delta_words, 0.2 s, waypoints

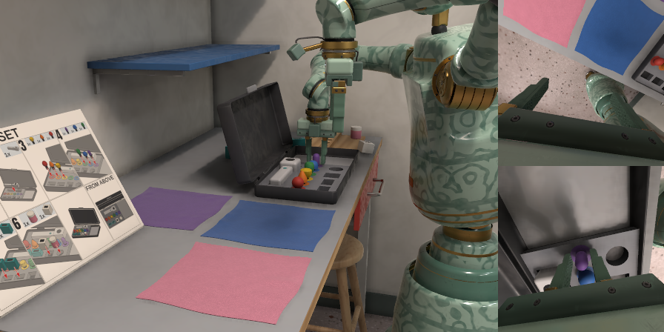R 197 423 1566, 0 100 0, 95 0 -31, 32. L 170 203 1044, 0 100 0, 11 0 99, 110. Base. Camera 469, 0 27 96, 100 1 0

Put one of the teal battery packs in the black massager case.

R up 2 B500500500
